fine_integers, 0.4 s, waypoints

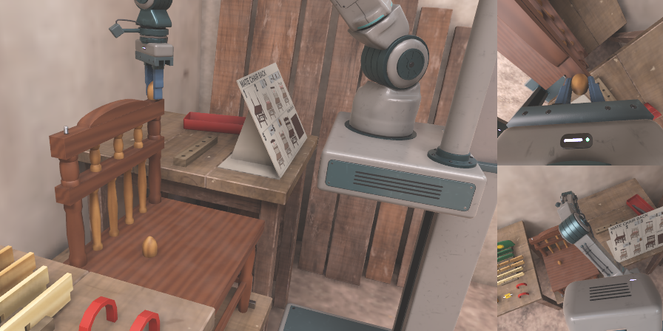R 604 91 1021, 0 0 -100, 81 -58 0, 30. Base. Camera 109 996 1255, 24 -90 -38, -96 -29 8
60397,9058,102061,-27955,-14306,14,3023,0,0,0

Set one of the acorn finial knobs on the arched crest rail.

60388,9091,102041,-29852,-9737,14,2823,1,4,0
